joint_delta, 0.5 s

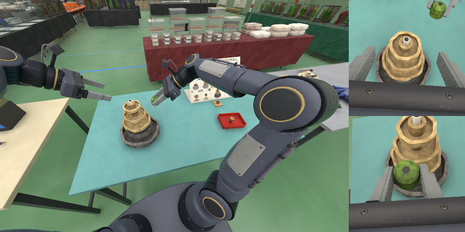R joints -25 11 -24 91 35 70 94, 465 -102 266, 18 74 -65, 97 -23 0, 37. L joints -5 15 7 73 24 75 111, 496 87 342, 19 -74 -64, -97 -26 0, 90. Torso joints 392. Base. Head -21 47. Camera 46 -29 606, 63 -25 -73, -37 -93 0

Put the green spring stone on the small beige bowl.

R425613521391523453592492 L514490493426502584517510 B500500500
